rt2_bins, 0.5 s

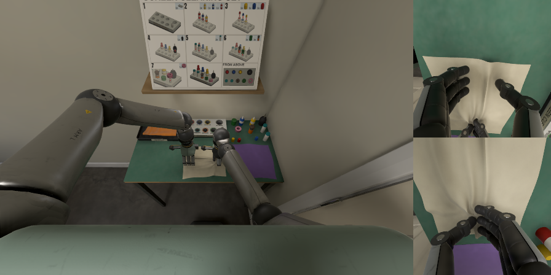R 521 -67 17, 2 0 -100, 100 -1 2, 0, tips 0 -19 143, 23 -4 145, 0 -2 146, -23 -4 145. L 524 96 29, -2 0 -100, 100 0 -2, 47, tips 0 34 145, 23 -32 147, 0 -31 147, -23 -32 147. Base. Head 0 54. Camera 128 1 786, 58 0 -81, 0 -100 0

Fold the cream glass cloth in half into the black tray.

0 128 128 128 128 128 128 255 128 128 128 128 128 128 128 128 128 128 128 128 122 126 128 128 127 128 154 128 128 128 128 128 128 128 128 128 128 128 128 128 128 128 128 128
